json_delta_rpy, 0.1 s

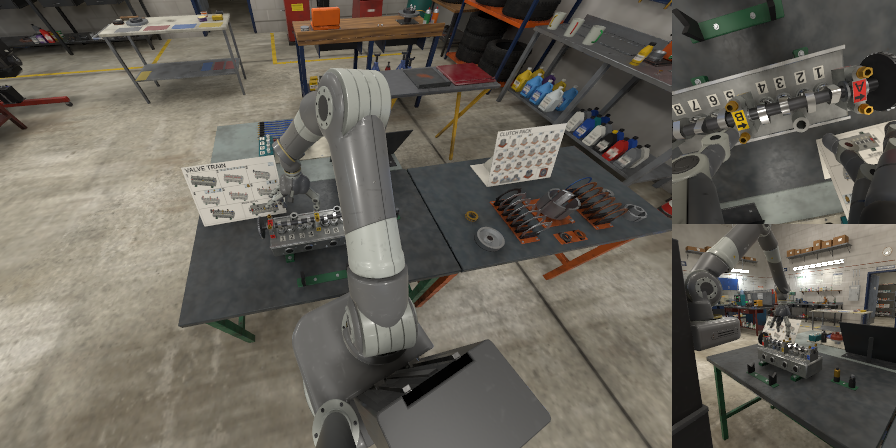R 618 -5 233, 1 2 -100, 53 85 2, 113, tips 0 -73 176, 30 125 157, 0 63 178, -30 124 157. Base. Head -26 55. Camera 5 125 959, 52 -25 -82, -44 -90 0

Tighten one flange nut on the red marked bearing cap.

{"arm": {"position": {"x": 4.5, "y": 16.8, "z": 1.9}, "rotation": {"roll": 0.1, "pitch": -0.1, "yaw": 10.5}, "grip": 0.62, "thumb": {"thumb_x": 0.0, "thumb_y": 1.5, "thumb_z": 0.2}, "middle": {"middle_x": 0.0, "middle_y": -2.1, "middle_z": 0.2}}}
